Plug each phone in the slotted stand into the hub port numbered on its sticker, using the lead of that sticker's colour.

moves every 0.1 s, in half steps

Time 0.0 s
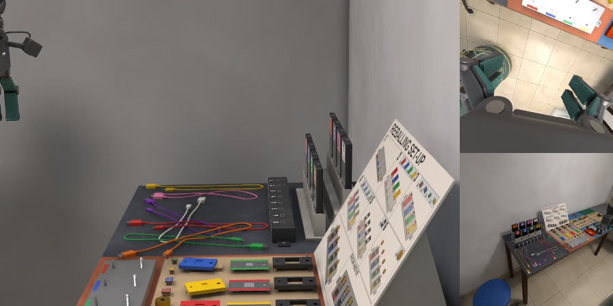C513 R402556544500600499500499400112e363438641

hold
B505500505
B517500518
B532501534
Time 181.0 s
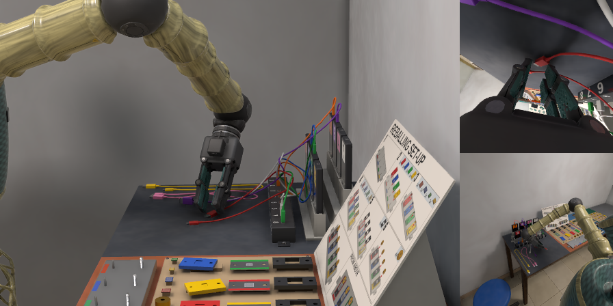C513 R484619641477575438594501466028e456510583

R502478508492500502500e504474532
R505472515487500505500e509456562
R506472521483500506514e513452583
R506480517485498505500e511462575
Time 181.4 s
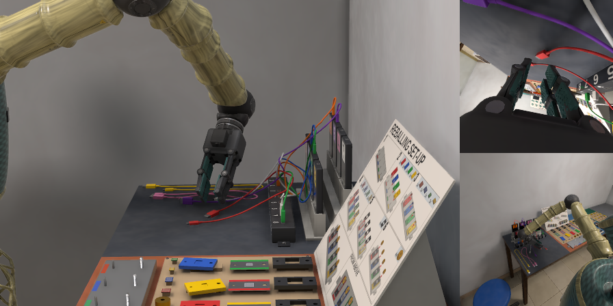C513 R485613644475568431594500466038e458503595

R504488511489500504500e507474556
Re502482538
R500498502498500500500e499482527
hold
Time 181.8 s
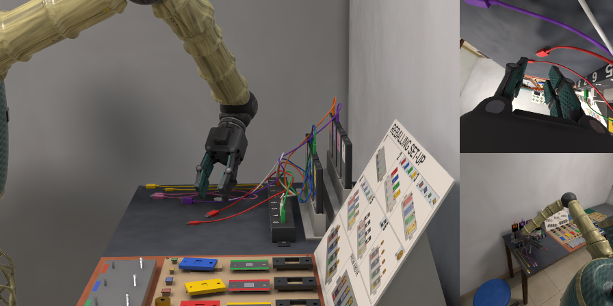C513 R485613645474564428594501466042e459497604

hold
hold
R500500500
R500500502498500500487
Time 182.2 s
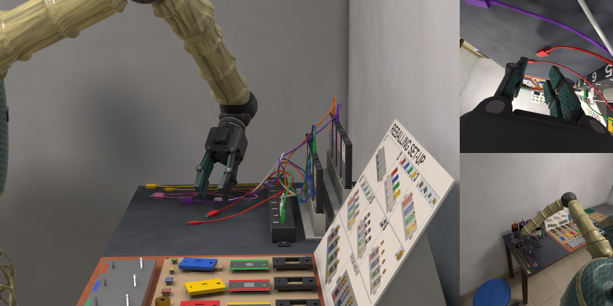C513 R485613645474564428594501466042e459497604

R500500502496504501500
R500504500496510501500
R502508498493518504500e508504529
R504512497489524506500e510500551
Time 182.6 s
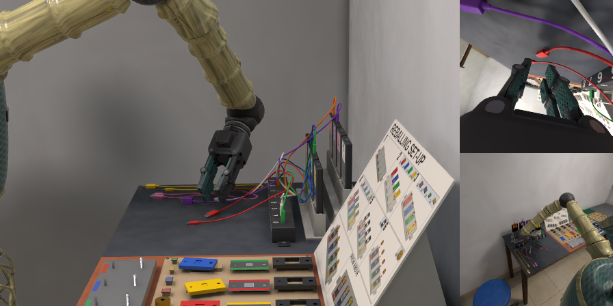C513 R486614645465560428590501457029e460498608

R506516501489526506500e513510544
R506520501491522504500e515526525
R504526497495516503500
R502524498496508501500
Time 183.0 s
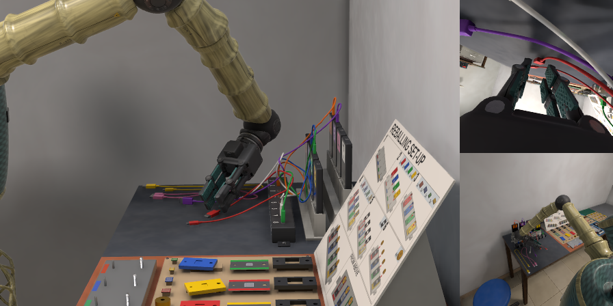C513 R487619644453555431583501444029e463502614

R500514500498502500500
R498506502
hold
hold
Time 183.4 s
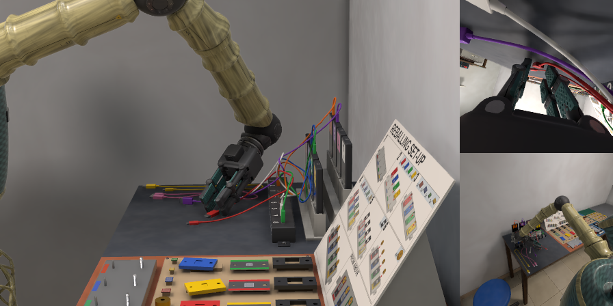C513 R487620645453554431583500444029e464504615

hold
R500500500500500500471
hold
hold
hold
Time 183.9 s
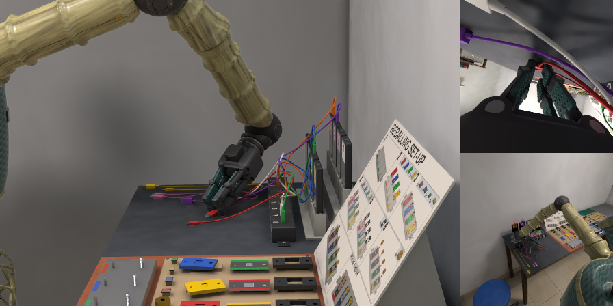C513 R487621644452554431583500444015e464504615

hold
hold
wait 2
R500486500504502497500
R502470502507504494500
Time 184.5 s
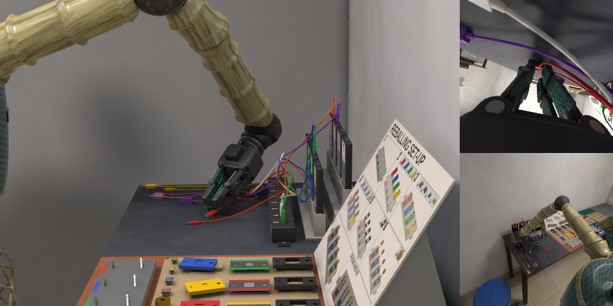C513 R487620644453555431582500443015e463503614

R509454502514508489500e478468453
R517448505520514486500
R526450505523520483500
R528458507523522481500
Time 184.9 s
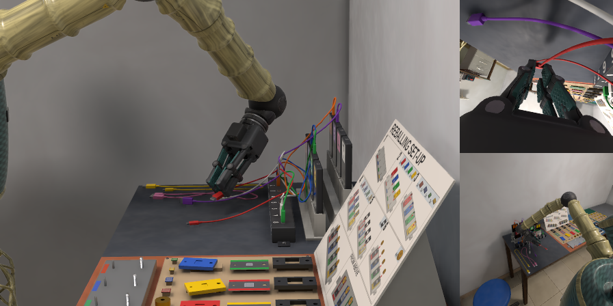C513 R491609645453568444576500436015e458495603

R529464510522524479500
R529470510520524479500e474488444
R526476509520524479500e477494446
R524482509518522478500e475492448
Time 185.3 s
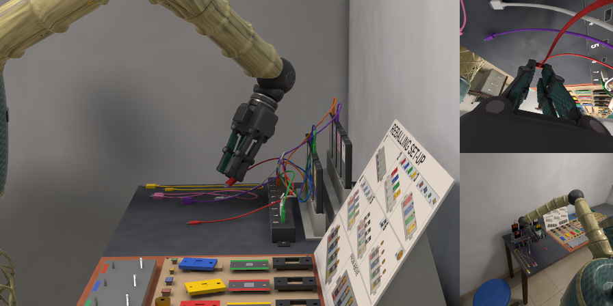C513 R497603647456583464564500423015e452492592

R525484511518522476500
R523488512518522476500
R520492510517524474500
R520496510515524474500
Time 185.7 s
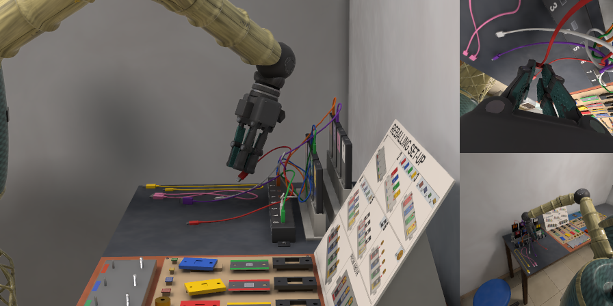C513 R502600649468593482549500413015e446490582

R519498512513522473500
R517498515513522473500e477494466
R515500515512522471500e477494466
R515504515510522471500e478490474
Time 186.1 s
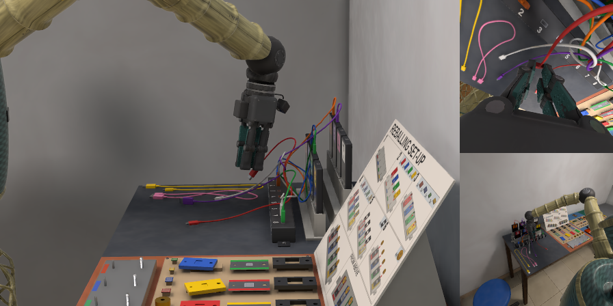C513 R507600652486599495534500406015e441489575

R513506516508522472500
R512506518508524472500
R510506520507524472500
R512508520504524471500
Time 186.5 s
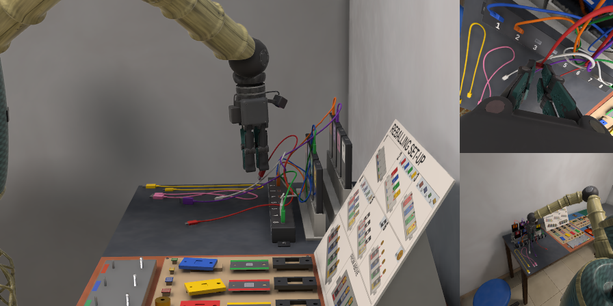C513 R509602656507600501517500401015e438484575

R515512521504522471500e495470527
R515514521502522471500e499470537
R520518516500518471500
R523520514501514473500
